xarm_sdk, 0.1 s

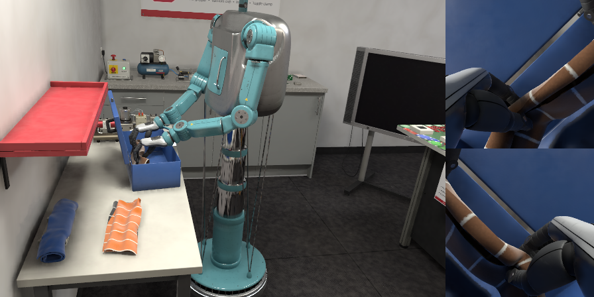R 461 -78 83, 41 3 -91, 91 6 41, 1, tips 16 40 123, 21 56 125, 4 56 125. L 461 91 83, 41 -2 -91, -91 5 -41, 0, tips 16 -46 125, 21 -62 126, 5 -61 126. Base. Camera 646 1627 768, -31 -87 -37, -95 31 6
right.set_servo_cartesian([461.4, -78.3, 83.3, 156.0, -0.1, 93.8])
right.set_gripper_position(7)
right.move_thumb(16.0, 40.3, 123.2)
right.move_index(21.2, 55.6, 124.5)
right.move_middle(3.7, 56.5, 124.8)
left.set_servo_cartesian([461.3, 90.9, 83.0, -155.8, 0.1, -93.1])
left.set_gripper_position(1)
left.move_thumb(15.7, -46.4, 124.8)
left.move_index(21.1, -61.9, 125.8)
left.move_middle(4.5, -61.0, 126.1)
base.move(0.0, 0.0, 0.0)

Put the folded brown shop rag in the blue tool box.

right.set_servo_cartesian([460.9, -78.4, 75.1, 158.0, -0.1, 93.8])
right.set_gripper_position(0)
right.move_thumb(17.0, 54.4, 117.9)
right.move_index(20.4, 45.7, 120.5)
right.move_middle(4.4, 52.3, 122.7)
left.set_servo_cartesian([460.8, 90.8, 74.8, -157.8, -0.1, -93.1])
left.set_gripper_position(0)
left.move_thumb(17.1, -65.8, 117.2)
left.move_index(20.6, -49.7, 121.6)
left.move_middle(4.7, -53.1, 123.0)
